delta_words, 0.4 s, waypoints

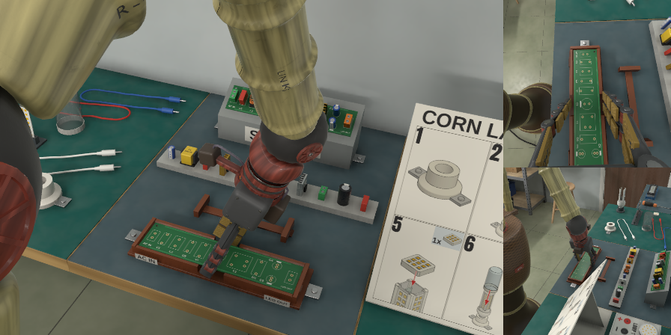R -36 627 571, -34 93 14, 35 -1 94, 66. Camera 1520, 1 63 78, 100 -2 0

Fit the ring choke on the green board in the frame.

R right 3 up 36 away 6 tipnear 1 tipright 1
